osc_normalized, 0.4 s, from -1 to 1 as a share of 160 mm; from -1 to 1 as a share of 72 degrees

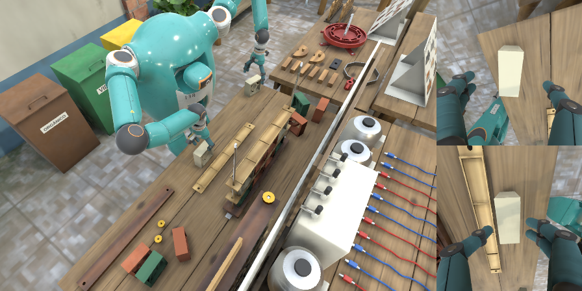R 256 -88 124, -5 8 -100, -98 -22 3, 56, tips 0 -37 145, 12 36 147, -12 36 147. L 83 453 127, -4 -9 -100, 100 -8 -3, 116, tips 0 67 146, 12 -66 147, -12 -66 147. Base. Camera 839 -498 1049, -46 40 -80, 68 73 -3

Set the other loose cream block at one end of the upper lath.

[0.004, 0.005, -0.124, 0.000, 0.000, 0.000, 0.12, 0.000, 0.000, 0.000, 0.000, 0.000, 0.000, 0.000, 0.000, 0.000, -0.001, 0.000, -0.042, 0.000, 0.000, 0.000, -0.36, 0.000, -0.045, 0.001, 0.000, 0.087, 0.000, 0.000, 0.083, 0.000, 0.000, 0.000, 0.000]
